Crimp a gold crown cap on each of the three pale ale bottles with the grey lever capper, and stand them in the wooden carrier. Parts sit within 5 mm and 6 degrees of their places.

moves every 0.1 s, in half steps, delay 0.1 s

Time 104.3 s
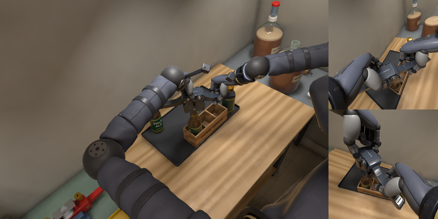C547 R527678413470593481442498581002t526530624i518549621m506546559r490543555l478542551e636621396 L506665411527596502508500400024t517481624i516429625m506455563r489457556l478458551e451618317

Rt499497500i500503500 Lt500503500i500496500
Rt495490500i499516503m500497504r500498504l501498503 Lt499509500i500490500m500501504r500502504l501502502
Rt490480500i498532504m500498510l500499503 Lt498510500i500490500m500501507l501502503
Rt491483500i498529503m500499515r500498507l500499503 Lt497509500i499492500m500502507r500502507l501502506
Rt494491500i499516501m500501514r500500504l501497504 Lt497503500i499497500m500500506
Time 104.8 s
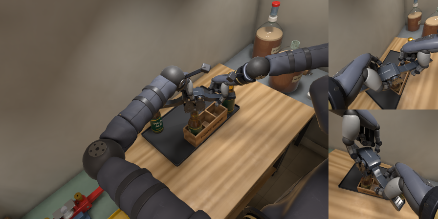C547 R528677413469593481442498581021t522519624i516566624m506543563r490542558l478541553e637621396 L505665411527596502508500400037t517489625i516419626m506456567r490459558l478460553e451618317

Rm500501509r500500504l501498504 Lt498499500m500500504r500500502
Ri500501500m500500501r500500502 Lt500497500m500499503r500500502l500500502
Rt499501500r500500502 Lr500500502l500500502
Rr500500502l500500502
Lt500499500r500500502
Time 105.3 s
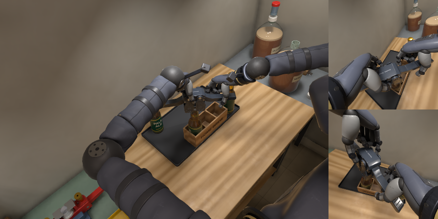C547 R528678413469593481442498581038t516510624i515583625m506543575r490541564l478539557e637621396 L505665411527596502508500400040t515491624i515416626m506456574r490459564l478461558e451618317

Rr500499501
hold
hold
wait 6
L500498500
R500484500499500498500 L502486499499502498500
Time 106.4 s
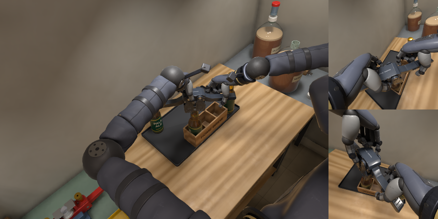C547 R528678413469593481442498581038t515510624i515583625m506543575r490540566l478539559e637621396 L505665411527596502508500400039t515490624i515416626m506456574r490459566l478461559e451618317

R499462498 L503470498
R499446498 L502458499500502500500
R502440499 L498456497
R509450499502508499500 L478464496
R516472498502518499500 L453478497500500497500
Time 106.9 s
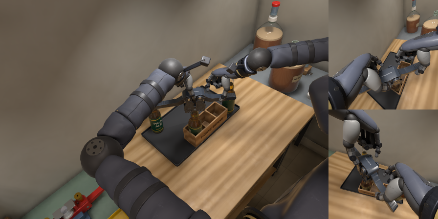C547 R528667413470593480442498581038t515510624i515583625m506543575r490540566l478539559e637617396 L506657410527596501507499400039t515490624i515416626m506456574r490459566l478461559e451614317

R520488498500524500500 L439492497501500494500
R520496498499526498500 L433502497501500494500
R522502499499526498500e508494497 L435508495e478508474
R523502498500524500500 L439514495500500497500e481508474
R523500498500524500500 L443520497500500497500e484514475
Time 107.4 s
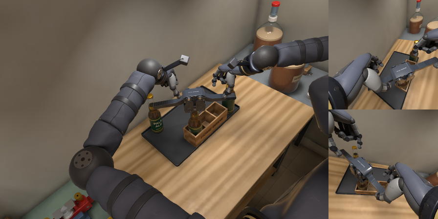C547 R533664413467594487461499592038t515510624i515583625m506543575r490540566l478539559e640615395 L490655409530595502507500400039t515490624i515416626m506456574r490459566l478461559e445616310

R523502498499526498500 L446524497500500497500
R522502496499526498500 L450526496502500496500
R520502498499524498500 L450526496
R519500499499522498500 L459522498500500497500
R518500497500518500500 L467518499
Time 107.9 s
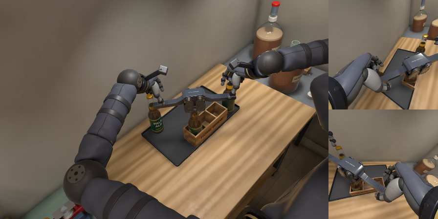C547 R539664413466594495483499599038t515510624i515583625m506543575r490540566l478539559e641615394 L476661408533594503507500400039t515490624i515416626m506456574r490459566l478461559e442620305

R512500499500512500500 L480512500
L492504499
R500500500 L497500500
hold
hold
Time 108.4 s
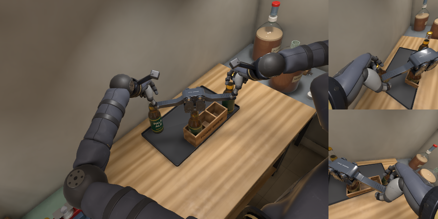C547 R541664413465594498493500600038t515510624i515583625m506543575r490540566l478539559e641615394 L471664408534594503507500400039t515490624i515416626m506456574r490459566l478461559e441622304

R504516495499504498500t500503500i500497500 L501518502500502500500t500498500i500502500
R504534492499506498500t500505500i500494500 L502534503499504498500t500496500i500505500
R503538493t500505500 L501540502t500496500
R500532497t500504500i500495500 L500534500t500496500i500505500
R500518500t500504500 L500520500t500496500i500505500
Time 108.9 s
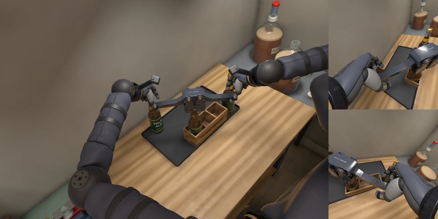C547 R542671412466594498495500600030t515515624i515578625m506543575r490540566l478539559e640618394 L471670408535594501505500400033t515487624i515421626m506456574r490459566l478461559e442626304

Rt500501500
Rt501510499i501489499m500500498r500500498l501501499 Lt500501500i500501500
Rt500502500i500497500m500500499r499500500l501500500 Lt500495499i500506499r500500499
Rt500501500r500500501 Lt500496500i500505500r500501500
Rt499502501i499498501m500500501l500500501 Lt500495500i500505500
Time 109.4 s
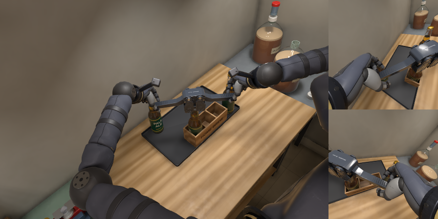C547 R542672412466594498495500600020t516521624i516570625m506543573r490540565l479539559e640619394 L471672409535594501505500400025t515482624i515427625m506456574r490459565l478461559e442627304

Ri499497500 Lt500496500i500504500r500500501
Rt500504500i500495500 Lt500496500i500505500
Rt500506500i500494500 Lt500496500i500505500
Lt500496500i500505500
Rt500505500i500495500 Lt500496500i500505500
